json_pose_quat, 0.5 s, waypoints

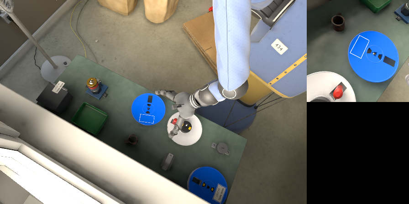R 708 -214 905, 40 -37 -84, -50 -85 15, 152, tips 0 -106 167, 15 105 169, -15 105 169. Base. Camera 958 -81 1742, -28 -24 -93, -72 70 4
{"arm": {"position": [0.708, -0.214, 0.905], "rotation": [0.139, 0.930, -0.230, 0.248], "gripper": 0.152, "thumb": [0.000, -0.106, 0.167], "index": [0.015, 0.105, 0.169], "middle": [-0.015, 0.105, 0.169]}, "base": [0.000, 0.000, 0.000]}

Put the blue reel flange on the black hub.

{"arm": {"position": [0.727, -0.286, 0.903], "rotation": [0.060, 0.965, -0.173, 0.186], "thumb": [0.000, -0.111, 0.165], "index": [0.015, 0.109, 0.167], "middle": [-0.015, 0.109, 0.167]}, "base": [0.000, 0.000, -0.001]}
